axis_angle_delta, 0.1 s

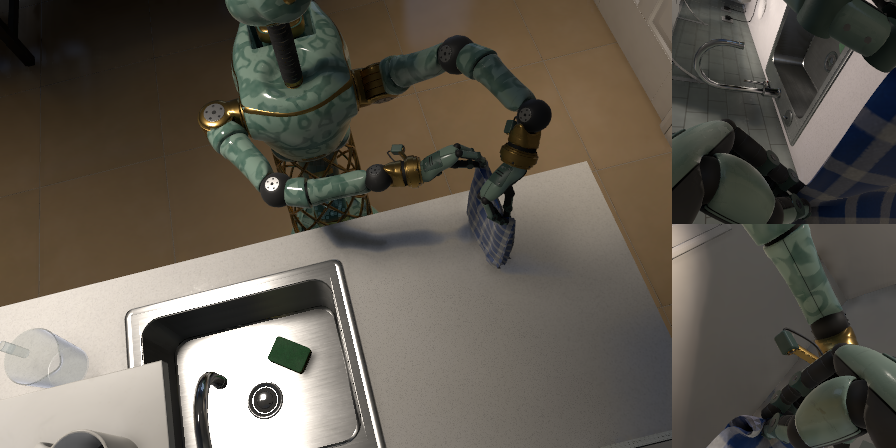R 350 324 1180, 15 87 -47, 8 46 88, 0, tips 11 33 105, 18 41 104, 5 43 105. L 476 326 1181, 48 16 -87, -31 95 0, 0, tips 13 -29 104, 18 -40 105, 3 -38 106. Camera 874 36 2182, -42 -1 -91, 21 97 -11

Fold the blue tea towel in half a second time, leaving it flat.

right position: 0.0 0.0 0.0; thumb: 0.7 3.3 -1.9; index: -0.2 -1.9 -1.1; middle: 0.0 -1.2 -0.6
left position: 0.0 0.0 0.0; gripper: 0.1; thumb: 0.5 -3.3 -1.7; index: -0.3 2.2 -1.3; middle: 0.2 1.1 -0.7
